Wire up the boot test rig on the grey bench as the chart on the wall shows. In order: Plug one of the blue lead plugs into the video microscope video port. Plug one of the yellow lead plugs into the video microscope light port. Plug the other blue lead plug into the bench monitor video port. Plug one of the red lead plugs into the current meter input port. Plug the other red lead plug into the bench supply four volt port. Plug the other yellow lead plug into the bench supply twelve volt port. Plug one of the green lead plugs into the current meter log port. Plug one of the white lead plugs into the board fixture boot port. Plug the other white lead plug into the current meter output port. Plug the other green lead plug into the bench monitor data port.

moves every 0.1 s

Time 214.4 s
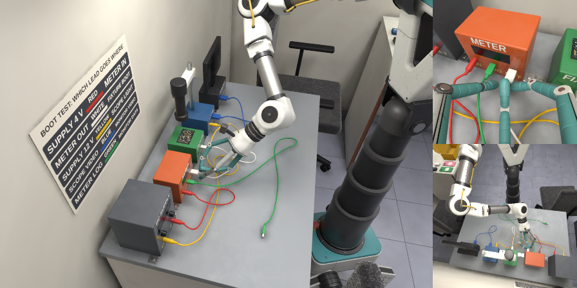C544 R487692417431571486524541588024t500481698i512510696m518490679e529598506

R506480499497496502500i510501505
R516475498493491503500i500502502e511496530
R523476497490486505500i498500499e520502542
R525479495488482506500i497500499e525504547
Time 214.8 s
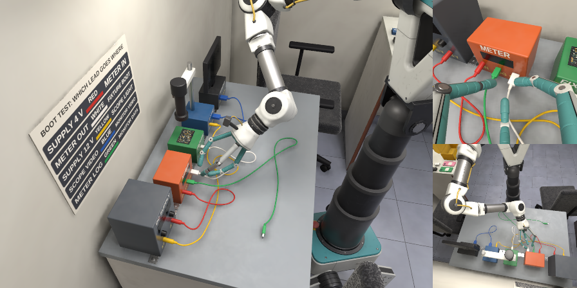C544 R489685416430568477516546587033t500478699i521512700m481511700e531596513

R525482493488480506500
R523485491488479507500
R523488490489478507500
R521490490490477507500
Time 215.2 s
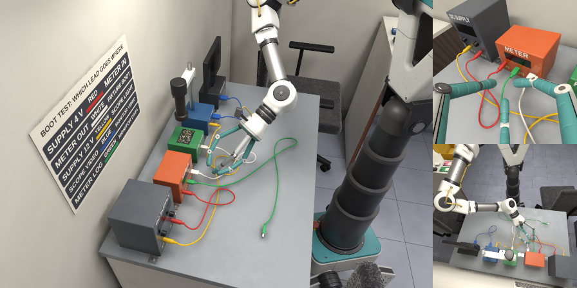C544 R497680412433558453494558581032t500478699i519511700m480511700e538597525

R520492489492476508500
R519494488493476508500
R518495487495476509500
R517496486496476509500
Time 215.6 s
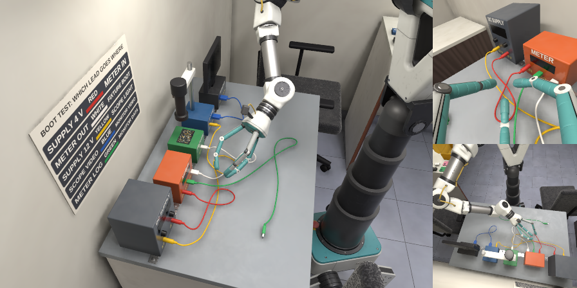C544 R503677407443548433468562571032t500478699i519511700m480511700e543597532

R516497485497476509500
R515499484499476510500e504500504
R514499483500476511500e497497498
R513500482502477511500
